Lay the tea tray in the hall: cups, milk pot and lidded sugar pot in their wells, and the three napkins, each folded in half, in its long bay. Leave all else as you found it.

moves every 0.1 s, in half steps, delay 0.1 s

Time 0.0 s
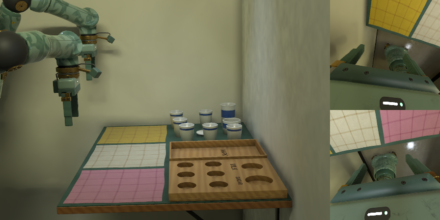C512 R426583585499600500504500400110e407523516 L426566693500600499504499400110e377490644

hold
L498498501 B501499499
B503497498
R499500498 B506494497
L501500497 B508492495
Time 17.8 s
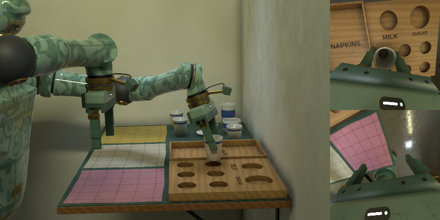C512 R458583524499600500486500401110e426523459 L533603572532594488466500406053e462567625

L497508499500500500497
L496510500500500500497
L496508500500500500497
L497508499500500500497
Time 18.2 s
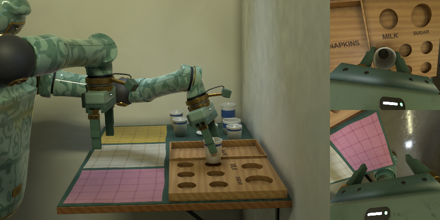C512 R458583524499600500486500401110e426523459 L532606571532594488466500406053e462568625

L497508499500500500497
L497508499500500500497
L498508501500500500497
L498510501500500500497
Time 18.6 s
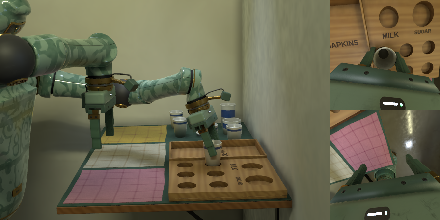C512 R458583524499600500486500401110e426523459 L532608571532594488467500406053e462569625

L500510500502500499497
L500508500502500499497
L498506501500500500497
L498504501500500500497
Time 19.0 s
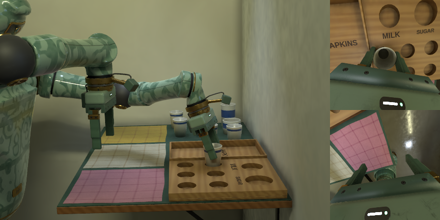C512 R458583524499600500486500401110e426523459 L532610571532594489466500406053e462571625

L498504501500500500497
L497502499500500500497
L500502500500500500497
L500502500
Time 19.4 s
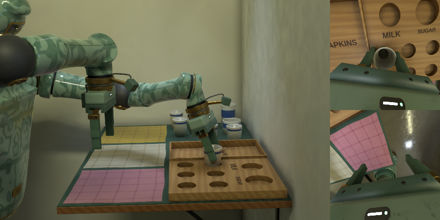C512 R458583524499600500486500401110e426523459 L532611571532594489466500406053e461571625

hold
L498504501500500500497
L498504501500500500497
L500498500
hold
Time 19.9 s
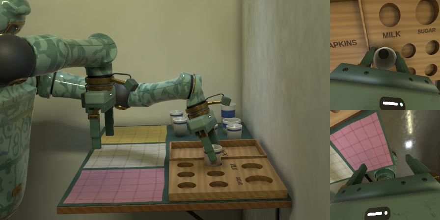C512 R458583524499600500486500401110e426523459 L532611572532594489467500406053e461571625

L500498500500500500497
hold
L498498501500500500497
L497498499500500500497
L497498499499500498517
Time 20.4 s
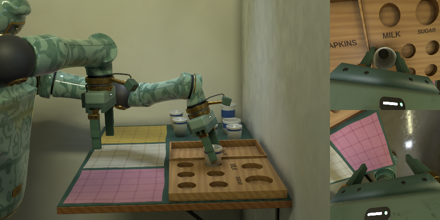C512 R458583524499600500486500401110e426523459 L532611571532594489466500406053e461571625

hold
hold
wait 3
L499490503501500502500
L497480504
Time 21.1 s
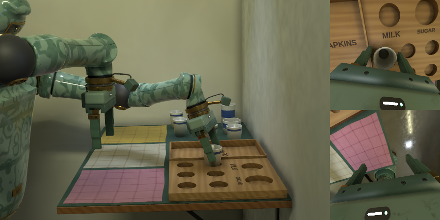C512 R458583524499600500486500401110e426523459 L532611571532594488466500406070e461571625

L492462502
L488448508
L486440527500496500500
L487440546500492500504
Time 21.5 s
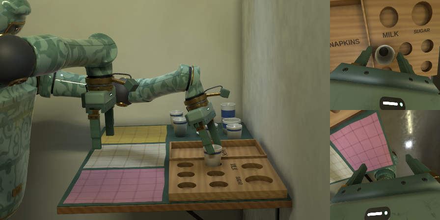C512 R458583524499600500486500401110e426523459 L531604572532594489466500406070e462568627

L494458570500488500500
L500480587500484500500
L502494595499482503500
L503500597501480502500
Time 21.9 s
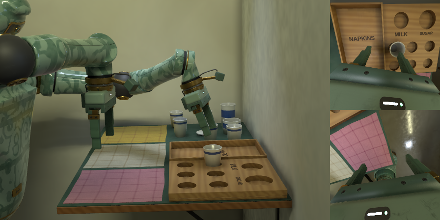C512 R458583524499600500486500401110e426523459 L530595589533594492476500403074e460565641

L503502597500480500500
L503502597500480500500
L503502597500480500500
L503502597500480500500
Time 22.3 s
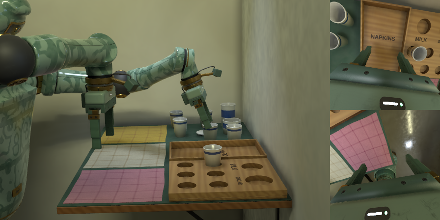C512 R458583524499600500486500401110e426523459 L530595607534594496489500401074e457565651

L505502596500480500500
L505500596500480500500
L503502592500484500500
L502502586501488502500
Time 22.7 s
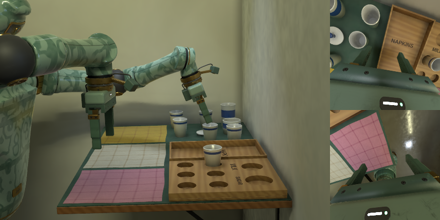C512 R458583524499600500486500401110e426523459 L531596628534594501505499400074e452565661

L501500575500490500500
L501498562502494499500
L501500542
L500500527
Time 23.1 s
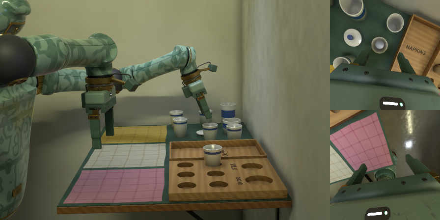C512 R458583524499600500486500401110e426523459 L532596645534594504512500401074e449565667

hold
L500498504
hold
hold
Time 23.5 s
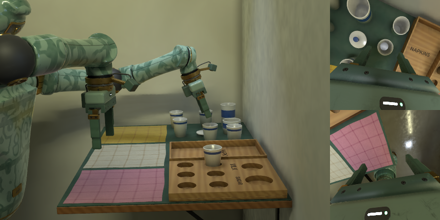C512 R458583524499600500486500401110e426523459 L532596649534594504512500401074e448565668

L500504500
L504512498
L506524499
L511534499
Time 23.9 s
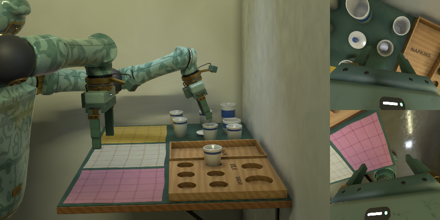C512 R458583524499600500486500401110e426523459 L533598648534594504512500401074e448565668

L513540500
L513542500
L514542502499498498500
L513536500
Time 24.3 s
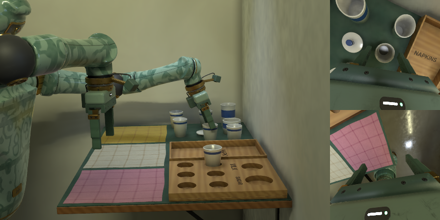C512 R458583524499600500486500401110e426523459 L536607649534594504512500401074e449569665

L509526500
L504516500
L500506500
hold
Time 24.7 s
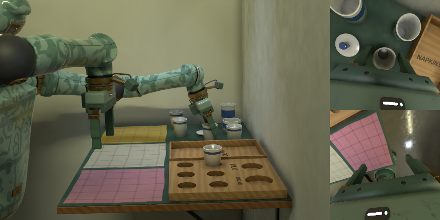C512 R458583524499600500486500401110e426523459 L538613649534594504513500401074e449571663

hold
L500498500500500500497
L500498500500500500497
L500498500500500500497
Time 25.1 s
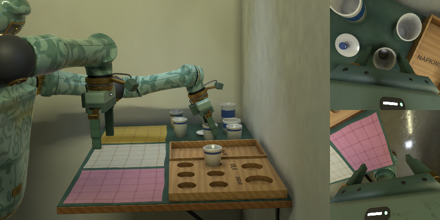C512 R458583524499600500486500401110e426523459 L538613649534594504513500401071e450571663

hold
L497498499500500500497
hold
L498500501500500500497
